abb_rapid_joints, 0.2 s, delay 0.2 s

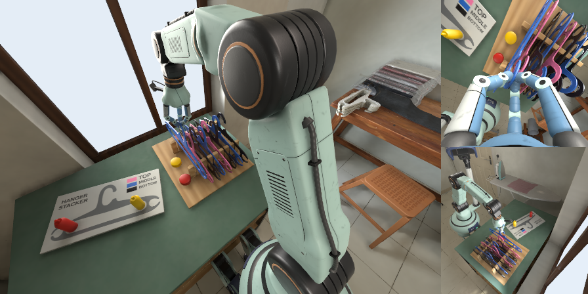R joints 2 15 81 6 72 86, 509 1 272, 3 8 -100, -1 -100 -8, 1, tips 0 -11 146, 5 4 145, -6 4 146. Torso joints 182. Base. Camera 40 163 668, 52 -40 -75, -61 -80 0
MoveAbsJ [2.4,15.4,80.7,5.6,71.7,86.5], vmax, fine, tool0;
g_MoveTo 0.8;
Set_thumb [0.0,-11.2,146.2];
Set_index [5.4,4.3,145.4];
Set_middle [-5.9,4.1,145.6];
Set_torso [181.8];
Set_base [0.0,0.0,0.0];

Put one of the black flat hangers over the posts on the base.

MoveAbsJ [2.3,15.6,81.6,5.6,70.6,86.4], vmax, fine, tool0;
g_MoveTo 0.4;
Set_thumb [0.0,1.5,139.7];
Set_index [-8.8,-4.6,135.5];
Set_middle [7.8,-5.6,136.3];
Set_base [0.0,0.3,0.0];
